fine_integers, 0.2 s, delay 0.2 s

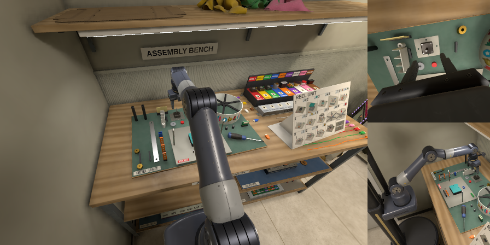R 741 -13 122, 16 0 -99, 15 -99 2, 58. Base. Camera 22 133 688, 69 -18 -70, -25 -97 0
74123,-1278,12176,31123,2448,2446,5828,0,0,0

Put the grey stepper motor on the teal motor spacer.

76093,-644,10947,31340,443,2789,5828,-5,-6,-1
